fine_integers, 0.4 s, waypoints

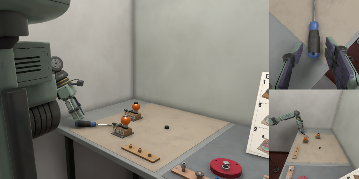R 642 254 60, 22 -36 -91, -86 -51 0, 48. Camera -93 -492 409, 83 51 -22, 52 -85 0
64207,25403,6043,24997,-14172,5553,4803

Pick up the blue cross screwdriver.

64568,24671,2894,25069,-14075,5572,4803
